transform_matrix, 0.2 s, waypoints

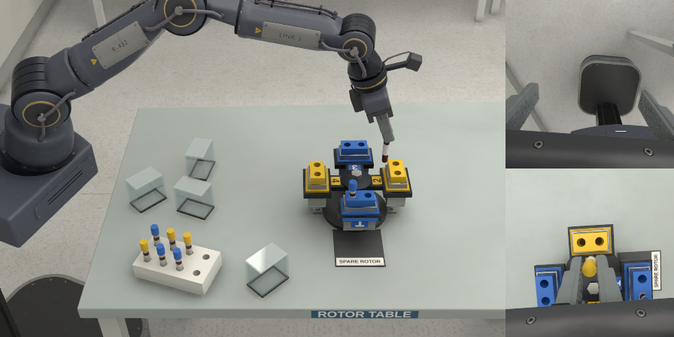R 338 -818 209, 13 -29 -95, -90 -44 1, 14. L 434 185 362, 0 0 -100, 0 -100 0, 110. Base. Camera -719 -1106 1015, 67 38 -64, 45 -89 -5
right matrix: 0.419 -0.898 0.134 0.338 -0.851 -0.439 -0.288 -0.818 0.318 0.007 -0.948 0.209; gripper: 0.014
left matrix: 1.000 0.000 -0.002 0.434 0.000 -1.000 0.001 0.185 -0.002 -0.001 -1.000 0.362; gripper: 0.110
base: 0.000 0.000 0.000

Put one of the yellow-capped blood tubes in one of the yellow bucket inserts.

right matrix: 0.395 -0.909 0.130 0.360 -0.860 -0.416 -0.297 -0.834 0.324 0.006 -0.946 0.205; gripper: 0.007
